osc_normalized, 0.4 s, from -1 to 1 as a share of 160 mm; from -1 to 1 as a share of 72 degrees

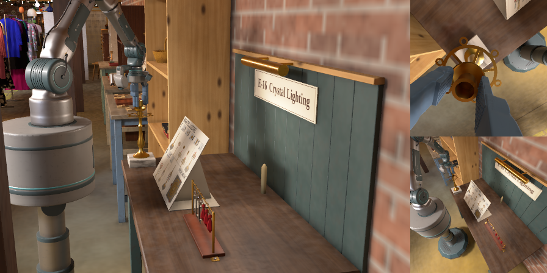R 466 298 295, 0 0 -100, -94 -35 0, 39. Base. Camera -264 -1781 681, 45 86 -24, 89 -46 0

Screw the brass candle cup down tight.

[0.065, -0.056, -0.002, -0.003, -0.001, 0.654, 0.14, 0.000, 0.000, 0.000]
